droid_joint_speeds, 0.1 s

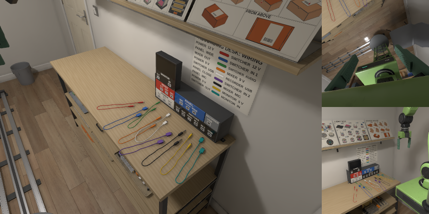R joints 8 0 147 0 34 -1, 391 -45 1443, 0 0 -100, -12 -99 0, 104. Torso joints 971. Base. Camera 483 -692 1676, 41 65 -65, 85 -53 1

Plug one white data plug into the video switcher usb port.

[-0.05, 0.22, -0.10, -0.03, -0.25, 0.03, 0.00, 0.001, 0.000, 0.000, 0.00]
